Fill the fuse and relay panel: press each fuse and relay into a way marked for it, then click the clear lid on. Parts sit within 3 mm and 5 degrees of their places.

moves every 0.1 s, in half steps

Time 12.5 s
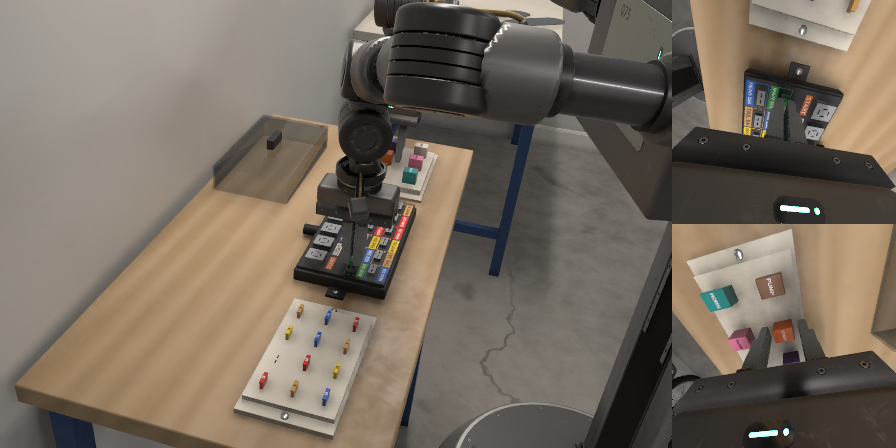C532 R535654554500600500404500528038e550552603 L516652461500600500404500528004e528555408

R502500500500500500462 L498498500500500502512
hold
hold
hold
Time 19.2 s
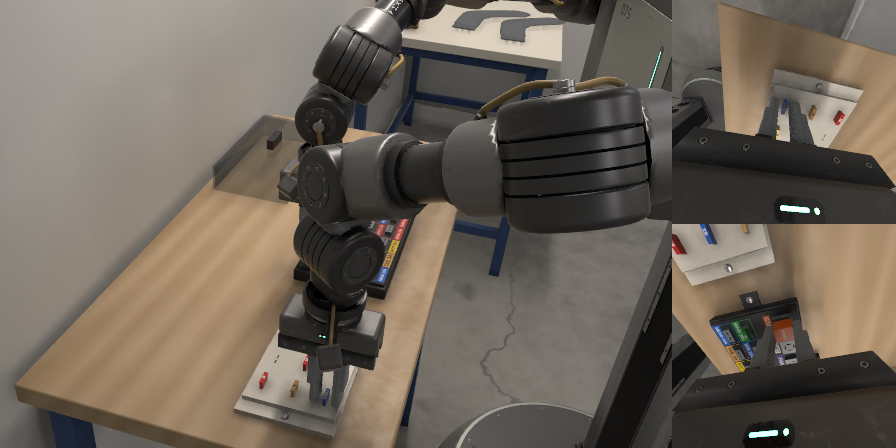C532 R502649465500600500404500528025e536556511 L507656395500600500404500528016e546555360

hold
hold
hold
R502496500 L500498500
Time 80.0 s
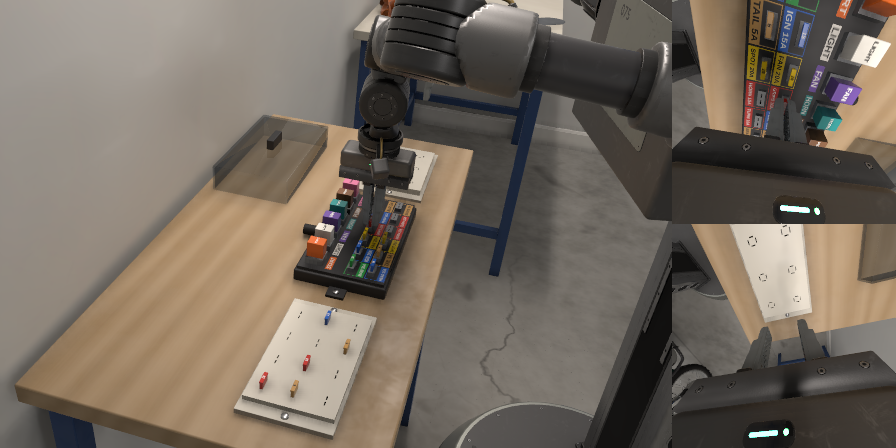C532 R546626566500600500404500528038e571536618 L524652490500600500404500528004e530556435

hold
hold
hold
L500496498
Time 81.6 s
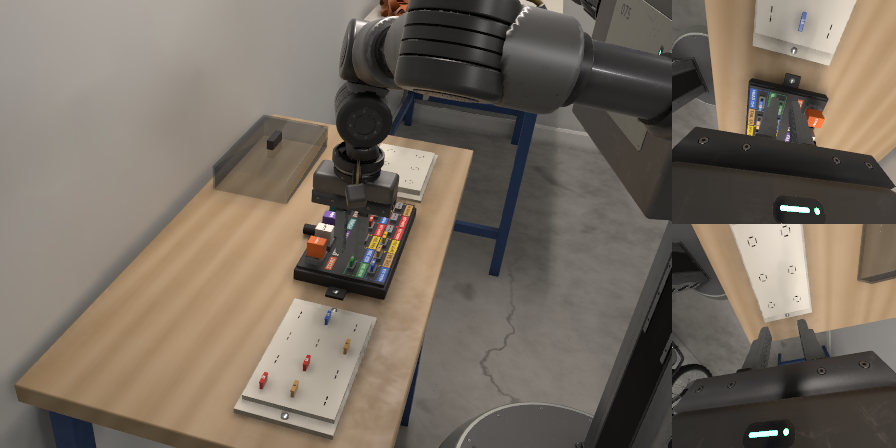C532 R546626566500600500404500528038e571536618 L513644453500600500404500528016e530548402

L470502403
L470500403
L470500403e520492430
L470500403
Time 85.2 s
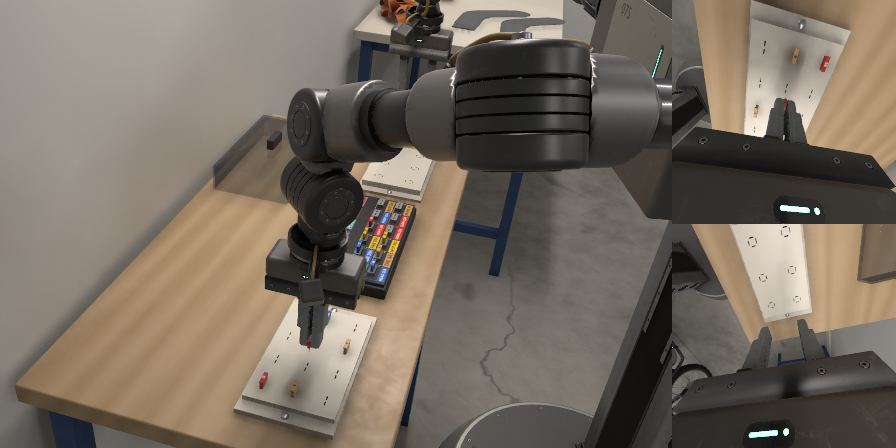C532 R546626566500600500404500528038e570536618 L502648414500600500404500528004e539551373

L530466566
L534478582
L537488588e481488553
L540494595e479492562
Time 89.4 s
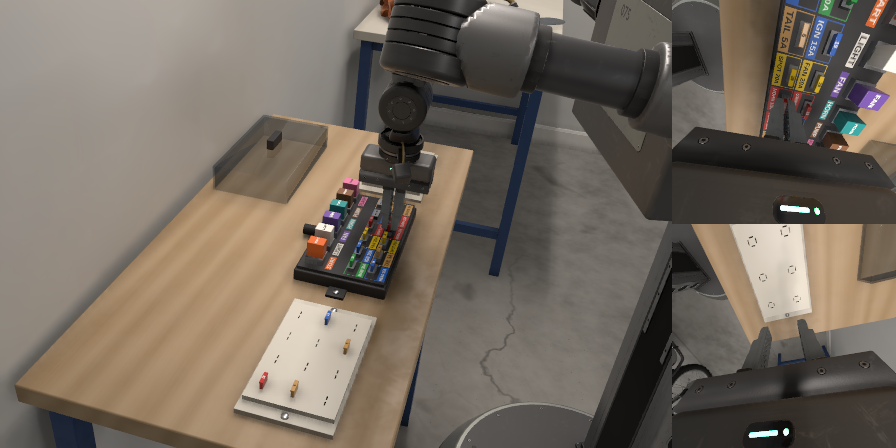C532 R546626566500600500404500528038e571536618 L532652487500600500404500528005e529556433

hold
L500496500
L500488498
L499476496
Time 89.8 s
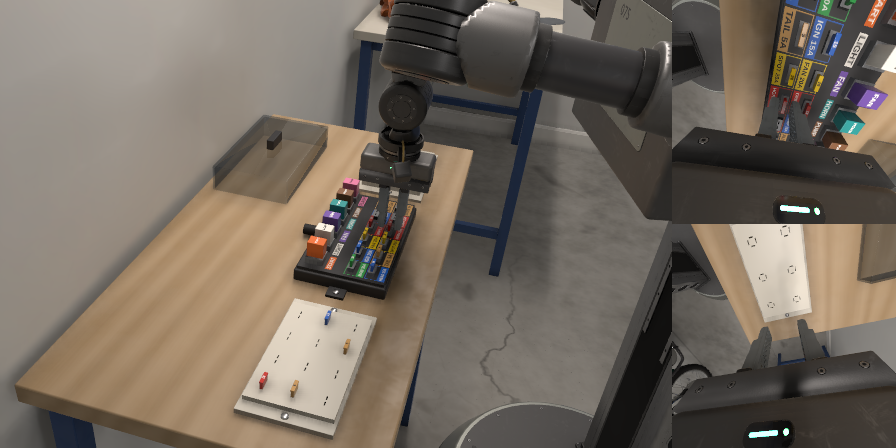C532 R546626566500600500404500528038e571536618 L532651487500600500404500528016e529555433

L494470485
L487468469
L477474451
L471482438
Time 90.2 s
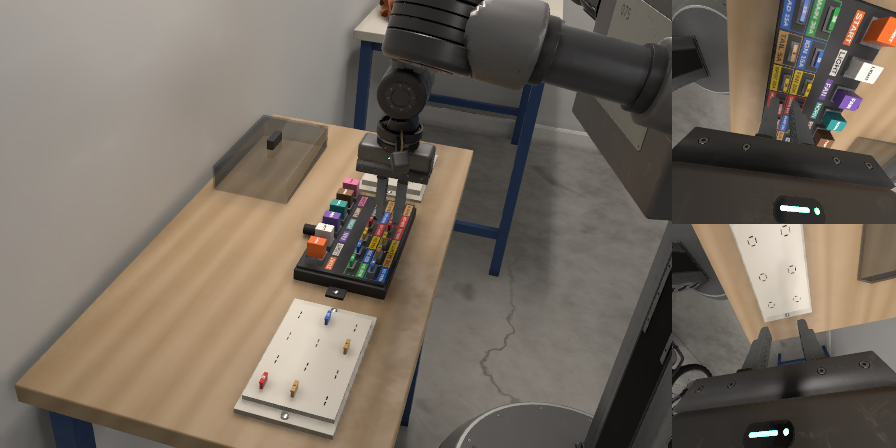C532 R546626567500600500404500528038e571536618 L529645482500600500404500528016e529550426

L465492424
L461498415
L459500411e502488417
L457500411
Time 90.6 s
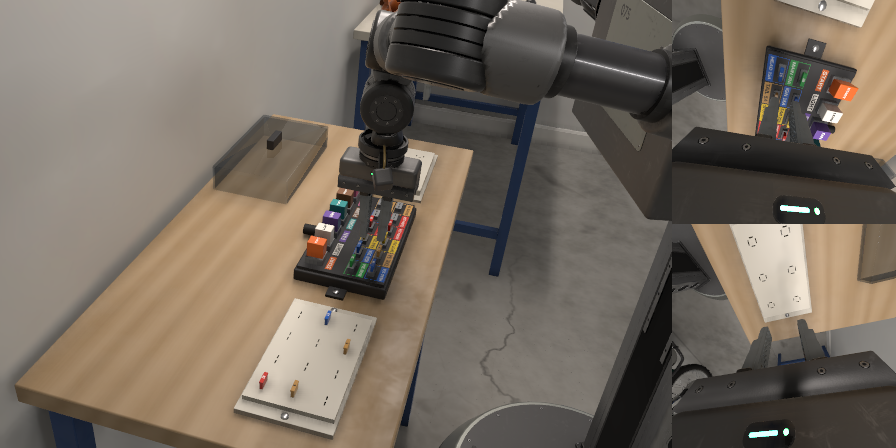C532 R546626566500600500404500528038e571536618 L523644467500600500404500528016e529549410

L459500411
L459502411
L459510411
L459520413
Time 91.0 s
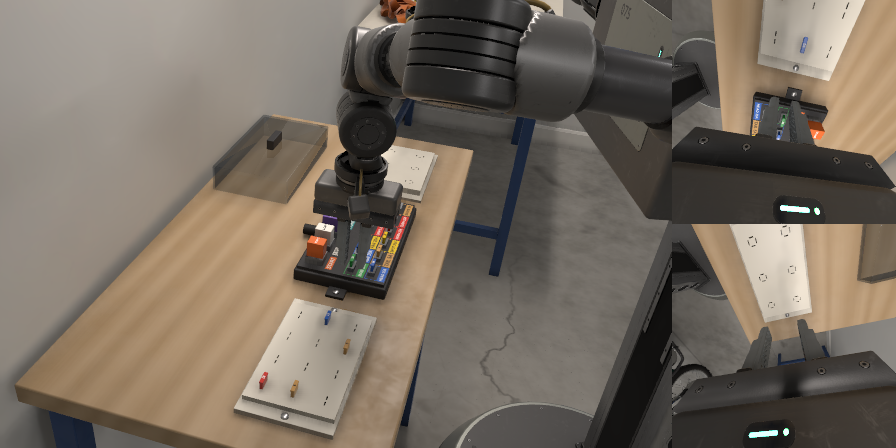C532 R546626566500600500404500528038e571536618 L514644447500600500404500528016e531548395

L465526426
L471528442
L480524460
L488520473
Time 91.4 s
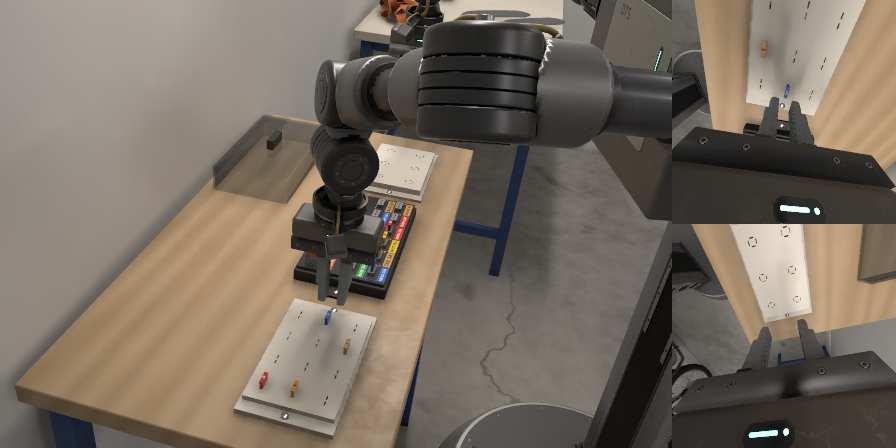C532 R546626566500600500404500528038e571536618 L508650434500600500404500528016e533552386

L494512487
hold
hold
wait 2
L500514500e498504502
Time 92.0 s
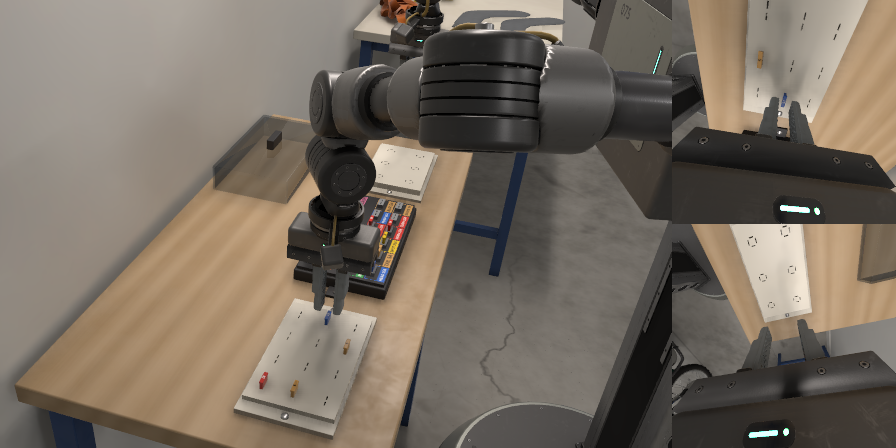C532 R546626566500600500404500528038e570536618 L507651432500600500404500528016e533553385

L500528500e497510505
L500528500
L500516500
hold
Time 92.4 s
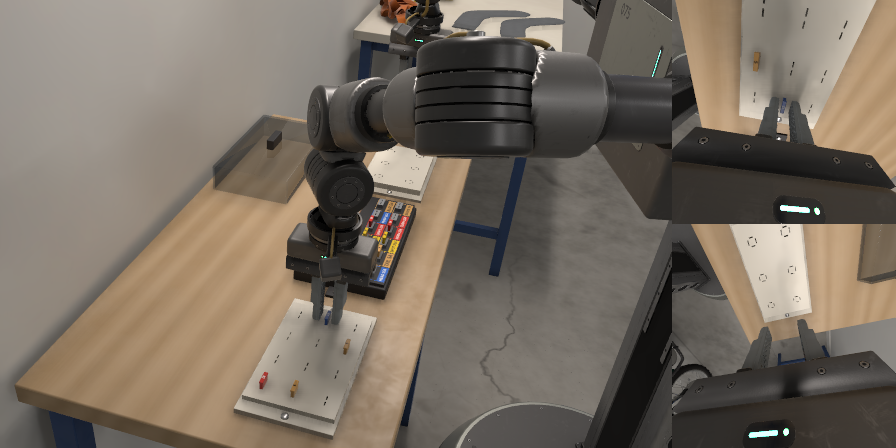C532 R546626566500600500404500528038e570536618 L507656432500600500404500528016e533555386

hold
hold
L500500500500500500484
hold
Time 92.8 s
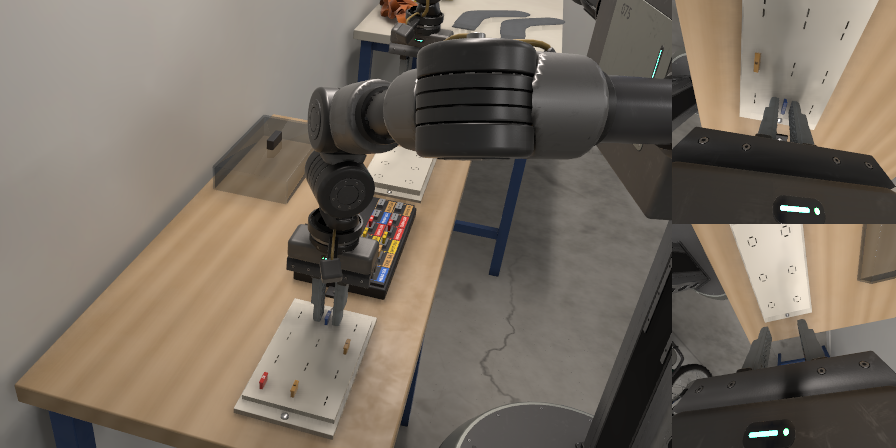C532 R546626566500600500404500528038e570536618 L507656432500600500404500528015e533556386

hold
hold
L500492500
L500480500
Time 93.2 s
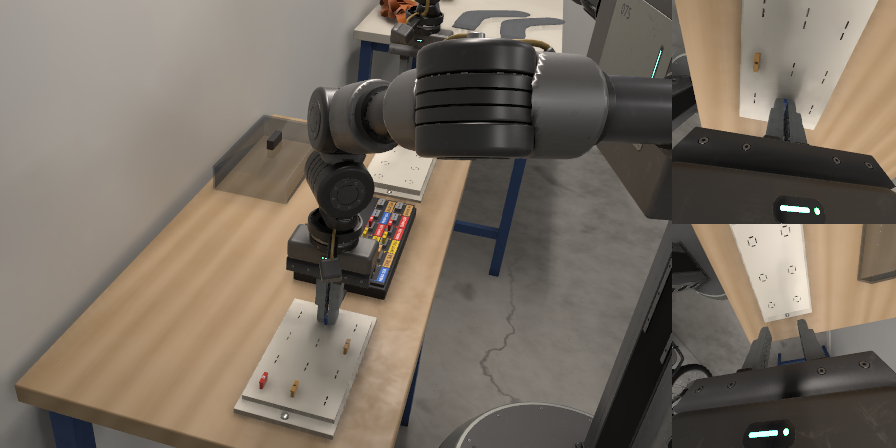C532 R546626566500600500404500528038e570536618 L507656432500600500404500528004e533555386

L503466510
L510458527
L515456548
L522462568
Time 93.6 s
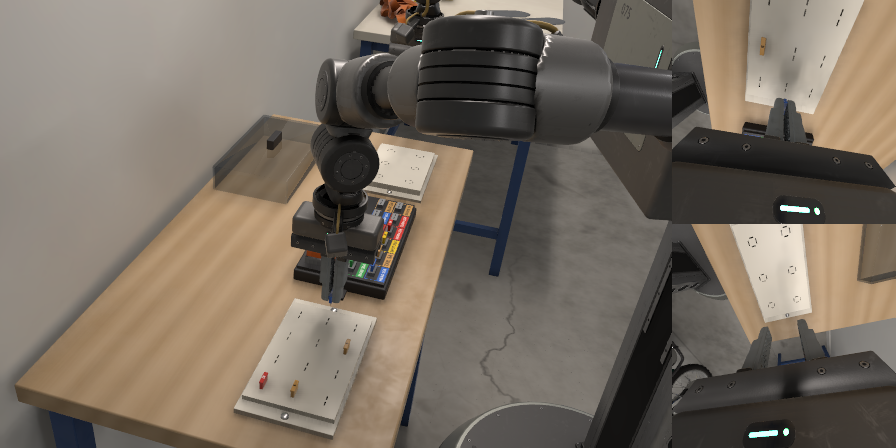C532 R546626566500600500404500528038e570536618 L508648437500600500404500528004e533551388

L527472587
L530484597
L534492606e487496591
L536496608e491494594
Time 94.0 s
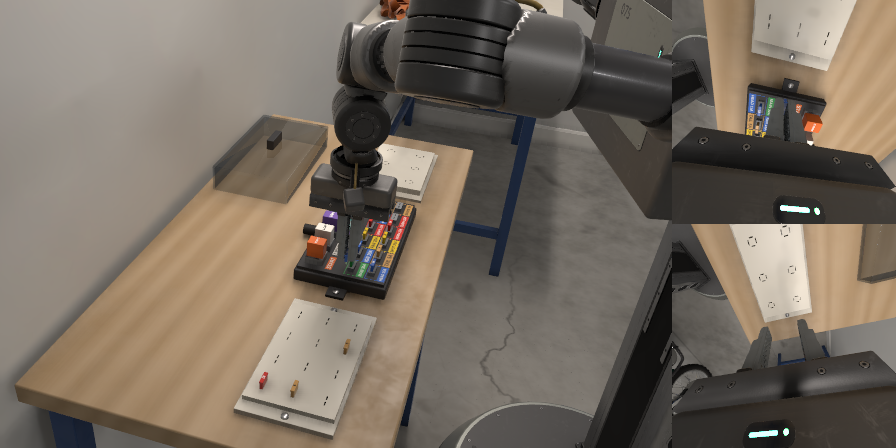C532 R546626566500600500404500528038e570536618 L514644456500600500404500528004e530549403

L536498610
L536500608
L536502610
L534508608
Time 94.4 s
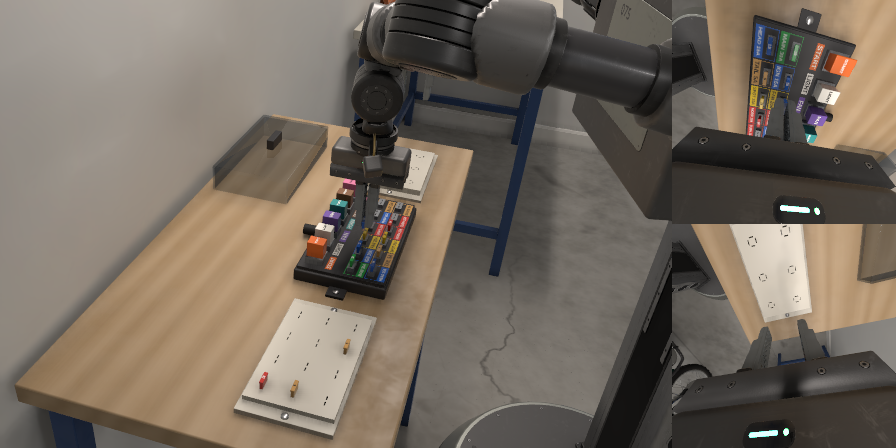C532 R546626566500600500404500528038e570536618 L521644479500600500404500528004e529550424

L530512599
L526514581
L518514558
L514514540
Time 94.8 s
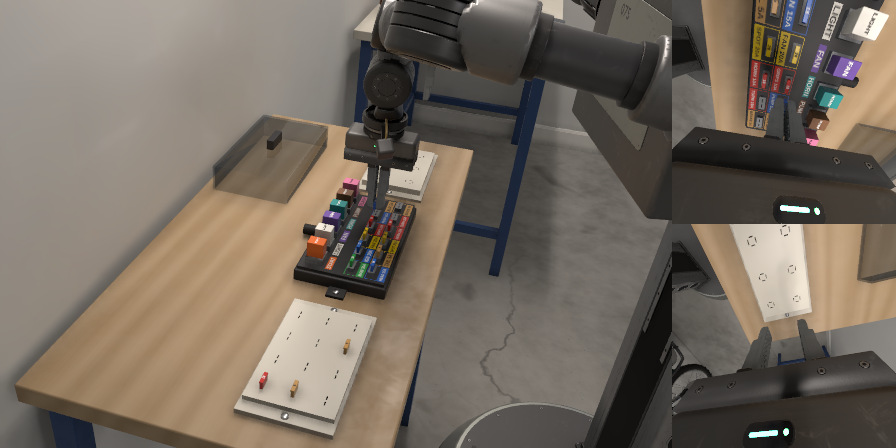C532 R546626567500600500404500528038e570536618 L526647496500600500404500528004e531554440

L507512523
hold
hold
L500500498
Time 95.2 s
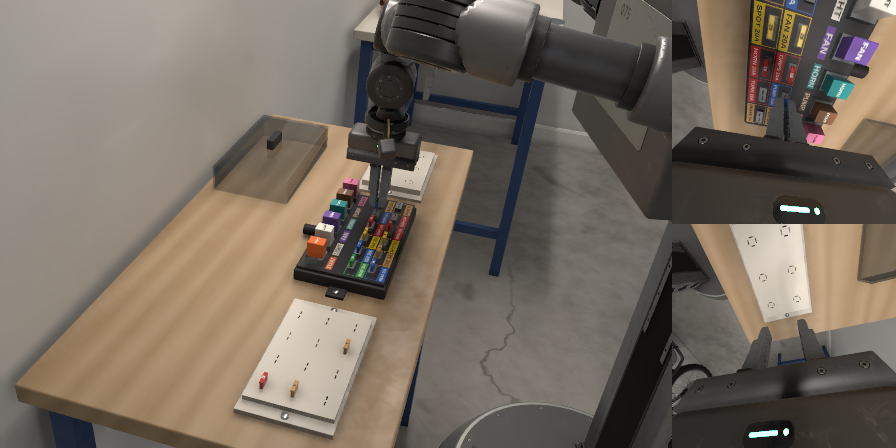C532 R546626566500600500404500528038e570536618 L527648499500600500404500528004e532555443

hold
hold
L500506500
L500510500
L500512500e500502502
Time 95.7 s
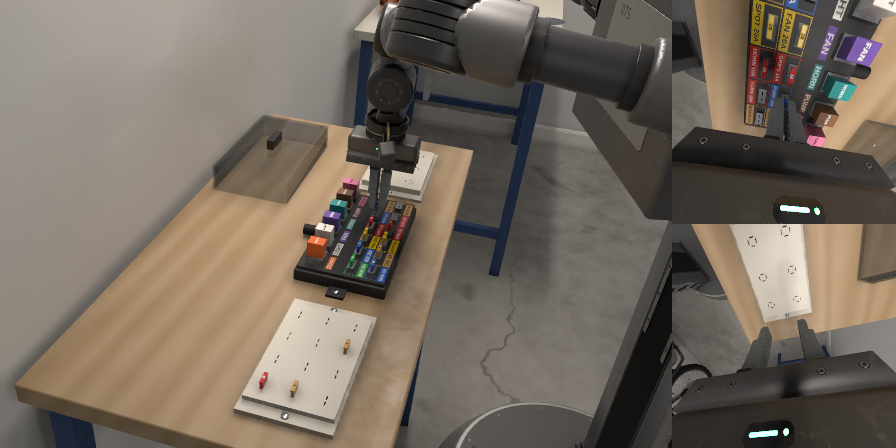C532 R546626566500600500404500528038e570536618 L527650499500600500404500528004e532556443

L500512500
L500514500
L500516500
L500520500
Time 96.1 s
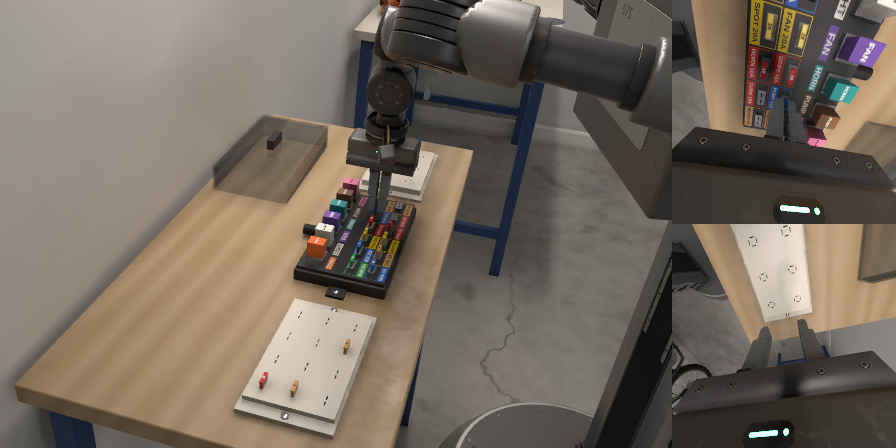C532 R547626566500600500404500528038e570536618 L527651499499600500404499528004e532556444

L500524500
L500528500
L500532500
hold
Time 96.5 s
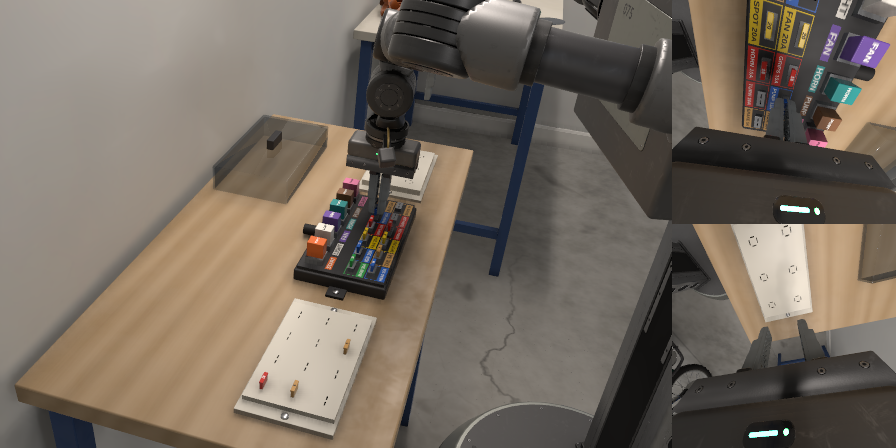C532 R547626566500600500404500528038e570536618 L527652499499600500404499528004e532557444

hold
hold
L500516498
L500506498
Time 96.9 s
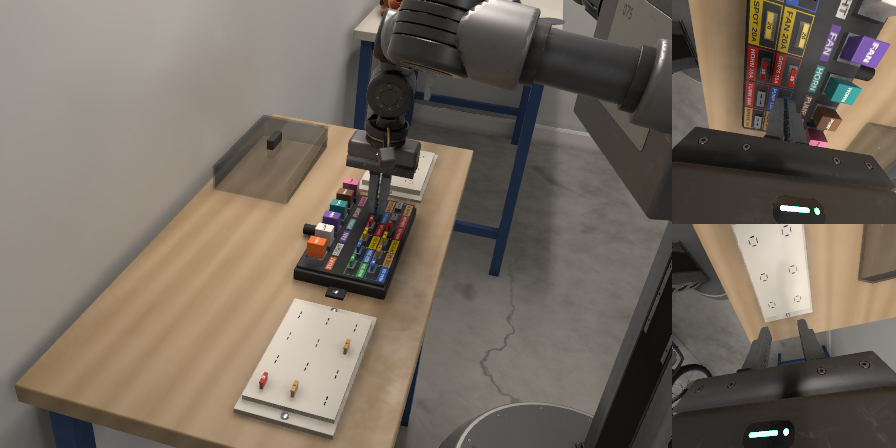C532 R547626566500600500404500528038e570536618 L527652499499600500404499528004e532557444

L500502498
L500500500500500500512
hold
hold
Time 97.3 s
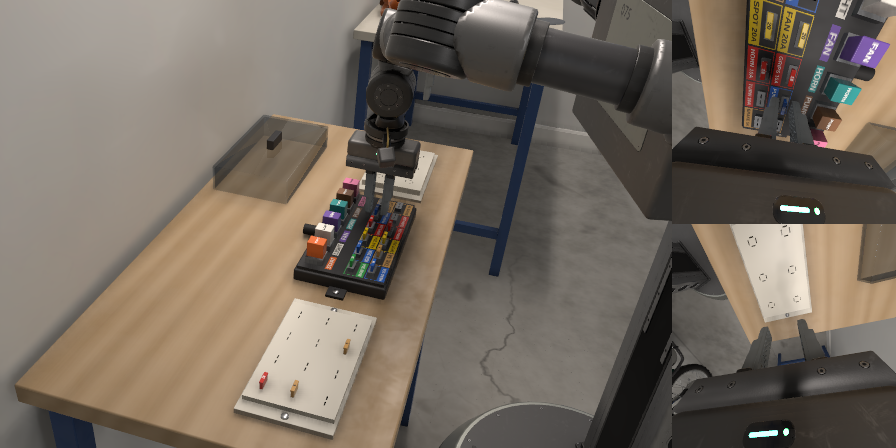C532 R546626566500600500404500528038e571536618 L527652499500600500404500528016e532557444

L500500500
L500498500
L500488500
L499476496
L493468481
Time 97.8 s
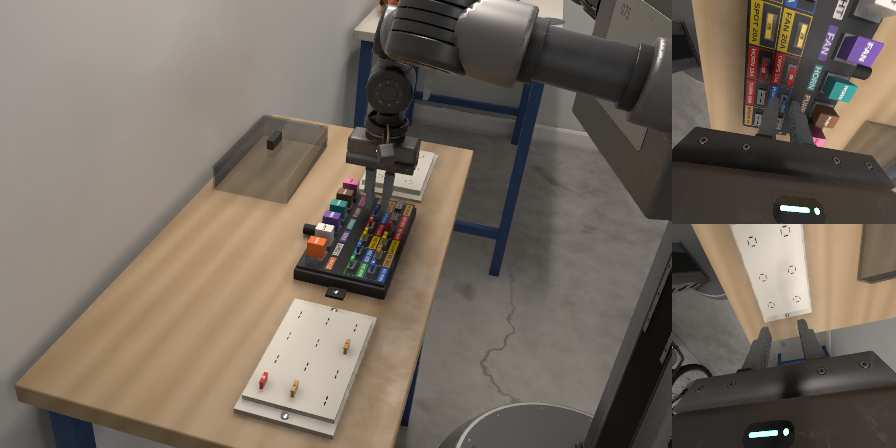C532 R546626566500600500404500528038e571536618 L527650499500600500404500528016e532556443

L485466464
L476474443
L469484424e488476433
L461492409
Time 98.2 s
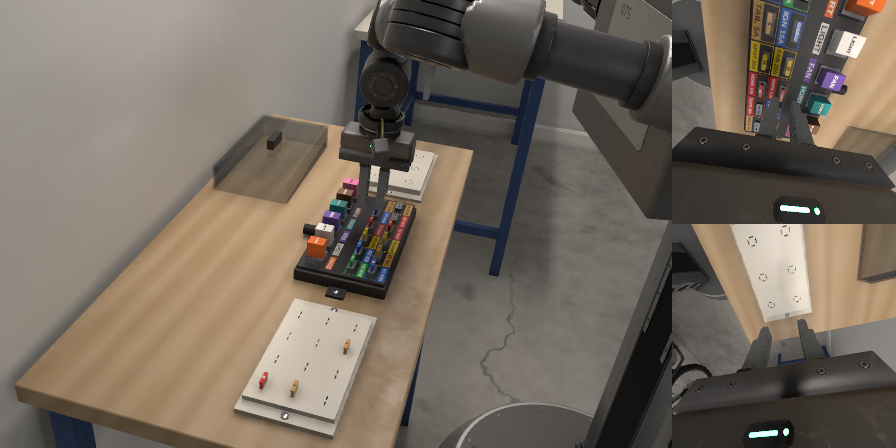C532 R546626566500600500404500528038e571536618 L523644488499600500404499528016e530551433

L457498399
L456500393
L456500393
L456500393
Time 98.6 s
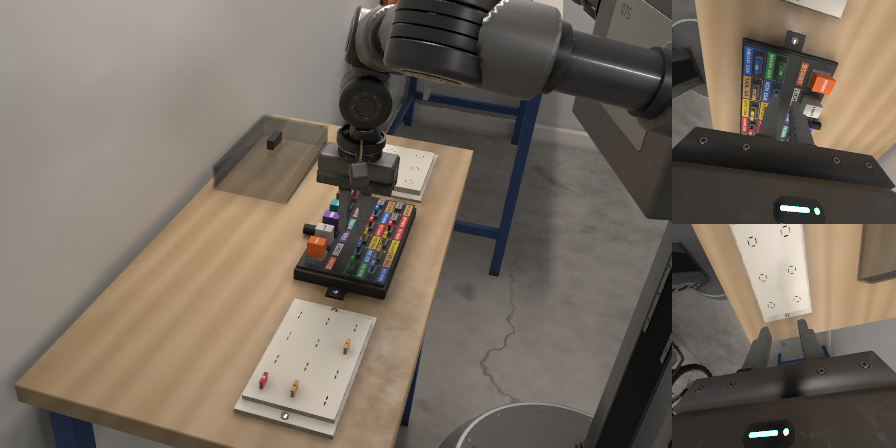C532 R546626566500600500404500528038e571536618 L514644467500600500404500528016e529549414

L454500393
L456500393e511492420
L457500395e513490425
L454500393e516492429
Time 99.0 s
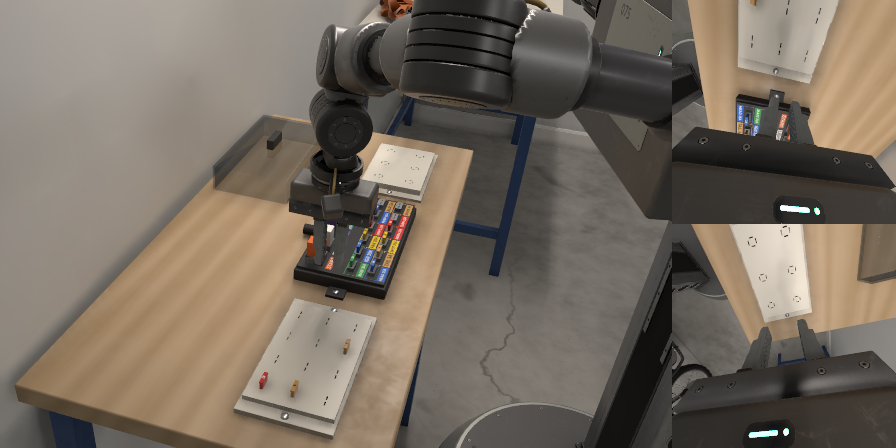C532 R546626566500600500404500528038e570536618 L505644446500600500404500528016e531548396

L457500395
L457498395
L456500393
L454510393
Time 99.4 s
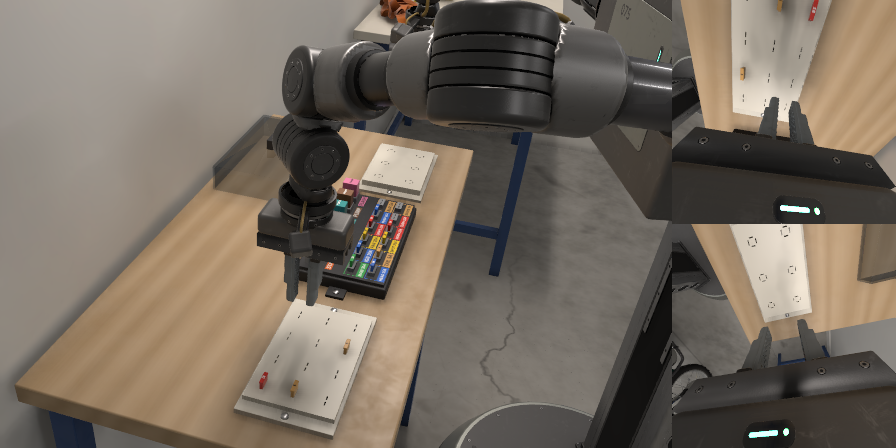C532 R546626566500600500404500528038e571536618 L497644424500600500404500528016e535548383

L457522397
L463528412
L470526430
L479524453
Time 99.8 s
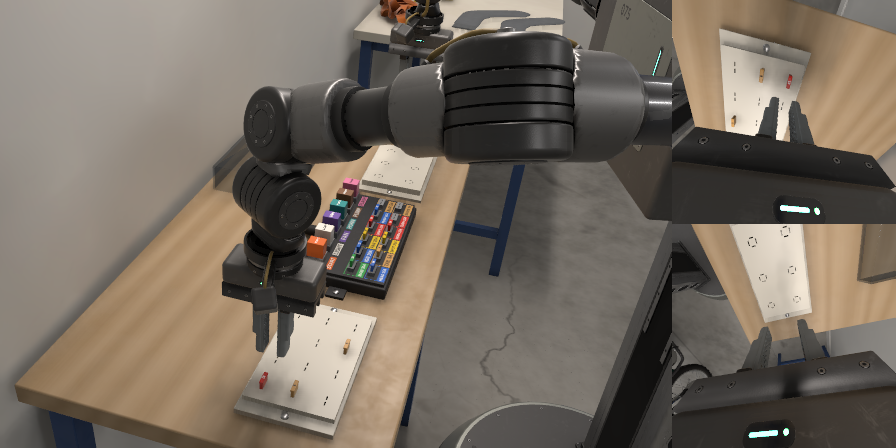C532 R546626566500600500404500528038e571536618 L489649405500600500404500528016e537552376

L487520469e501524490
L494512485
hold
hold
